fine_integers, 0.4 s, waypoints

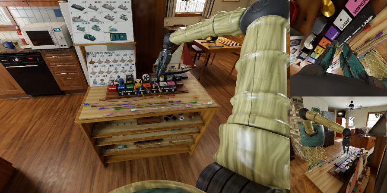R 781 -547 184, -1 26 -97, -100 -3 0, 19. Base. Head -29 39. Camera 125 -43 620, 67 -38 -64, -49 -87 0
78081,-54715,18357,-21141,20499,2815,1902,0,0,0,-5144,6887

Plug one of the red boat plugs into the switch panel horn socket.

75436,-55542,18505,-17656,23526,2434,1903,20,3,8,-5148,6879
